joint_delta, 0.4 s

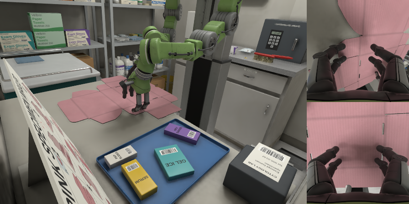R joints -31 -34 58 80 137 103 -91, 436 -38 910, 35 0 -94, -2 -100 -1, 90, tips 18 -53 147, 18 53 147, -18 53 147, -18 -53 147. L joints 5 11 42 43 164 120 -134, 576 134 919, 0 -42 -91, -1 -91 42, 60, tips 18 38 147, 18 -38 146, -18 -39 147, -18 38 147. Torso joints 803. Base. Camera 968 709 1279, -59 -67 -46, -77 64 5

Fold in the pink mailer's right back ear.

R532560480473510439497499t500501500i500500500m500500500r500500500 L500500500500501499501501t500501500i500500500m500500500r500500500 B500500500
